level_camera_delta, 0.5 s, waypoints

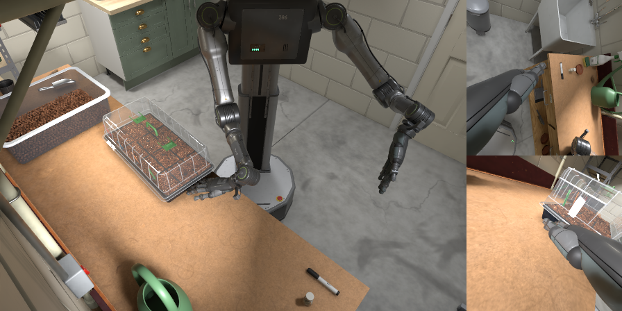R -83 1225 859, -18 98 -12, -94 -14 32, 35, tips 66 123 88, 32 170 115, 6 182 122, -19 170 119, -47 146 102. L 513 914 830, -94 31 -12, -32 -74 59, 32, tips 67 -124 89, 31 -166 121, 5 -181 124, -21 -172 116, -48 -146 102. Camera 2075, 1 73 69, 100 -1 0

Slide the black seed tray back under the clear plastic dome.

R428500565500501500501t501500500m499501499r495505494l500500500 L499499501500500500501t500500500i501497496m500497496r500500500
